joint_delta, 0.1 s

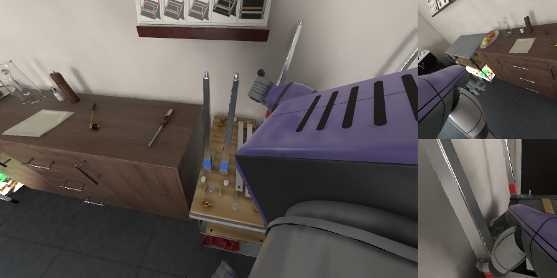R joints -6 64 38 104 16 -105 152, 291 -696 167, 34 -58 -74, -86 -51 0, 21, tips 15 28 124, 24 64 125, 7 64 126, -10 43 56. L joints 28 125 36 76 118 -89 8, 435 407 580, 0 0 -100, -100 0 0, 96, tips 15 12 123, 21 -106 124, 4 -106 125, -13 -107 122. Torso joints 381. Base. Head -50 45. Camera 154 -63 520, 45 -54 -71, -77 -64 0

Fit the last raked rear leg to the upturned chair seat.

R502498493498498505504485t504531488i497485495m499483492r500500500 L500500500500500500500500
